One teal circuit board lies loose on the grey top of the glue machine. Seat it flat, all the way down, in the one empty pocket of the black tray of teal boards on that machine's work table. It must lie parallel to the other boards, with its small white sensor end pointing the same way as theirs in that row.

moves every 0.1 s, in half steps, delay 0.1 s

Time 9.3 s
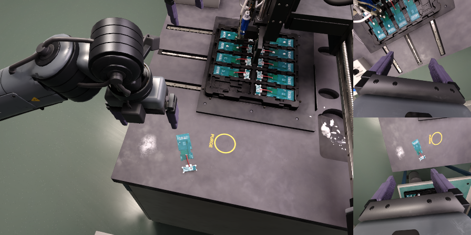C560 R485623317509599507599492487094e395595300 L506644424515599492425506434094e413596410

hold
B499499495
B497497482
B494495465
B490493450
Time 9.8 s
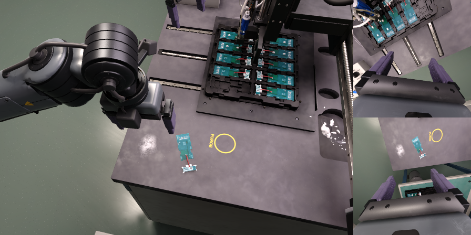C560 R483623312509599507598492484094e393595299 L508644419515599491423506436094e414596409

B488491440
B488491436
B488491437
B489492443
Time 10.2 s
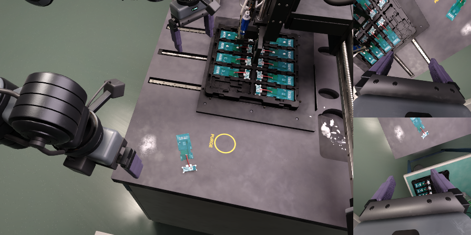C560 R467623291511599505594492466094e377595295 L511644391513599489413506452094e417596400

B491493453
B494495468
B498498486
hold
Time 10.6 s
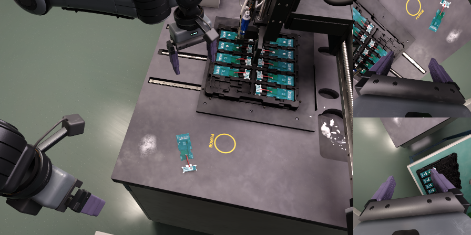C560 R453623278511599504588492454094e363595294 L510644372511599487407506463094e418596391

hold
hold
hold
hold
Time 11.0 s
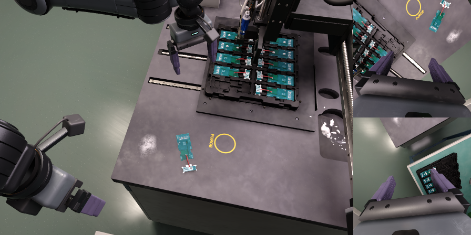C560 R454623279511599504589492454094e363595294 L511644373511599487407506463094e418596391

L496514482493502498500
L491528469489504498500
L491522475
Le483500495
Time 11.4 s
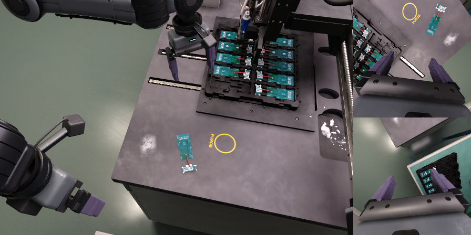C560 R454623278511599504589492454094e363595294 L509648368512598482407504465094e416596385

L503498501499500498500
hold
Le491502503
hold
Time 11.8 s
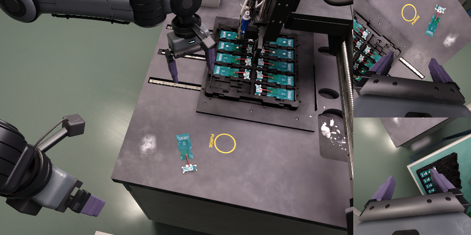C560 R454623279511599504589492454094e363595294 L510648368513597481407505465094e413596384

hold
hold
hold
hold
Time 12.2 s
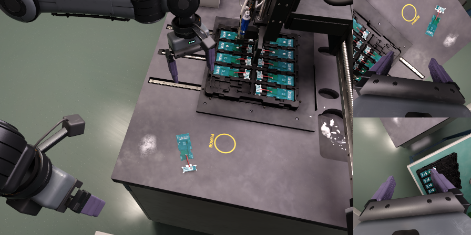C560 R454623279511599504589492454094e363595294 L509648368512597481407505465094e412596384

Le509502507
L498504494497500499493e509500507
L491530467488504496500e504500492
L483558434475510494484e496496482
L470582409463514492500e494494477
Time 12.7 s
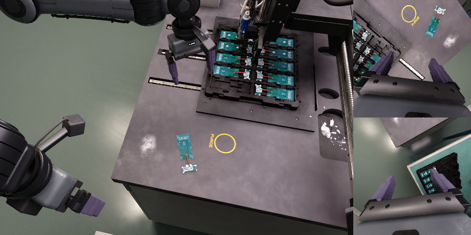C560 R454623279511599504589492454094e363595294 L510649367513597481407506465090e412596384

L461592391453516493491e500494481
L471578406458514494500e515498499
L489564426464512494495e527500505
L491562433464512496500e542498504
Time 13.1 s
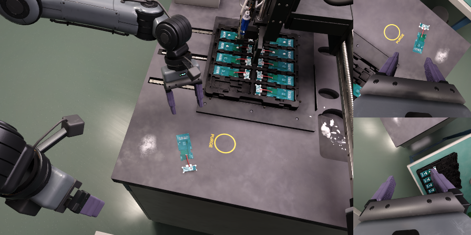C560 R454623279511599504589492454094e363595294 L505666348515588454404503473069e414595382

L493560437466512495500
L497552450473510497500
L499542462480506498500
L500530475
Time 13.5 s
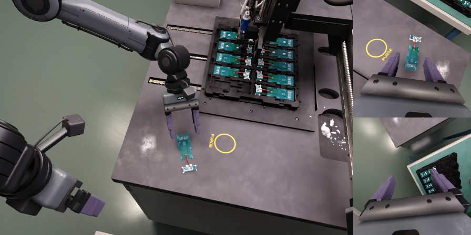C560 R454623279511599504589492454094e363595294 L504679335513574434402500481064e425594383

L499522485
L501514491
hold
L500502500
